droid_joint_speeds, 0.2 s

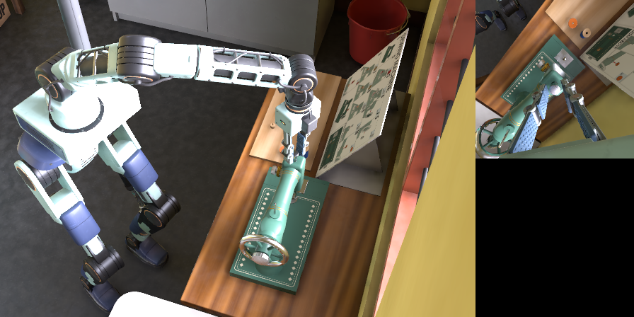R joints 0 50 47 70 -36 75 -124, 577 258 242, 0 0 -100, 17 99 0, 30. Torso joints 359. Base. Camera 1134 -585 1547, -40 45 -80, 76 65 -2

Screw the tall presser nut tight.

[0.01, -0.01, 0.01, 0.02, 0.00, 0.00, -0.02, 0.93, 0.000, 0.000, 0.000, 0.00]
